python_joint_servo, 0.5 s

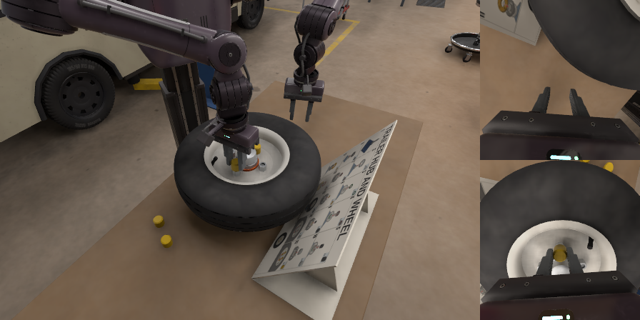R joints 108 14 -116 97 -65 15 52, 459 -24 176, -1 2 -100, -86 -51 0, 26. L joints 114 66 -130 131 -70 -4 -69, 344 260 146, 0 -1 -100, -65 -76 0, 38. Torso joints 784. Base. Camera 899 -212 664, -64 29 -71, 45 89 -4
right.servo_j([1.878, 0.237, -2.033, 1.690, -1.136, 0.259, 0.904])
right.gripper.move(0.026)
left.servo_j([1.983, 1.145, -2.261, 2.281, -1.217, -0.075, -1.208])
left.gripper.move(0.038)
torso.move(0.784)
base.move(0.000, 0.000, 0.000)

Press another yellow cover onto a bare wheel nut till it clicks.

right.servo_j([1.838, 0.220, -2.054, 1.654, -1.113, 0.234, 0.889])
right.gripper.move(0.016)
left.servo_j([1.981, 1.142, -2.260, 2.273, -1.216, -0.071, -1.212])
